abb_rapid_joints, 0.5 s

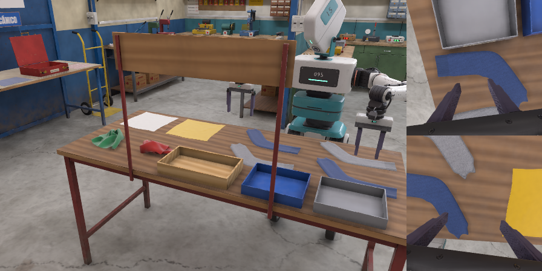R joints -22 112 25 120 -72 81 -142, 360 -360 944, 0 0 -100, 0 -100 0, 128. L joints 92 39 -84 66 89 -98 30, 575 307 933, -1 0 -100, 6 -100 0, 66. Torso joints 313. Base. Camera 1952 311 1523, -80 -46 -39, -50 87 0
T_ROB_R: MoveAbsJ [-22.2,111.6,24.8,120.4,-72.1,81.0,-142.2], vmax, fine, tool0;
T_ROB_R: g_MoveTo 128.0;
T_ROB_L: MoveAbsJ [92.4,39.4,-83.7,65.7,88.9,-98.1,29.6], vmax, fine, tool0;
T_ROB_L: g_MoveTo 66.0;
Set_torso [313.5];
Set_base [0.0,0.0,0.0];

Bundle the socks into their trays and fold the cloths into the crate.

T_ROB_L: MoveAbsJ [87.3,37.7,-83.7,47.6,85.4,-91.8,13.8], vmax, fine, tool0;
T_ROB_L: g_MoveTo 53.0;
Set_base [-0.1,0.0,0.0];
